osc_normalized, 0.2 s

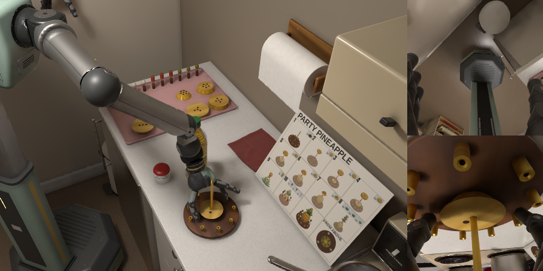R -46 -808 45, -23 -41 -89, 82 -57 5, 97, tips 0 -58 145, 23 102 130, 0 56 146, -23 102 130. L 570 124 308, 0 0 -100, 0 -100 0, 126, tips 0 76 145, 23 -74 147, 0 -74 147, -23 -74 147. Base. Camera -814 -1051 1113, 69 24 -68, 33 -94 0

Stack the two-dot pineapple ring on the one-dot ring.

[0.002, 0.120, 0.138, 0.000, 0.000, 0.000, -0.55, 0.000, 0.000, 0.000, 0.000, 0.000, 0.000, 0.000, 0.000, 0.000, 0.000, 0.000, 0.000, 0.001, -0.002, 0.000, 0.000, 0.000, 0.000, -1.00, 0.000, 0.000, 0.000, 0.000, 0.000, 0.000, 0.000, 0.000, 0.000, 0.000, 0.000, 0.000, 0.000, 0.000, 0.000]
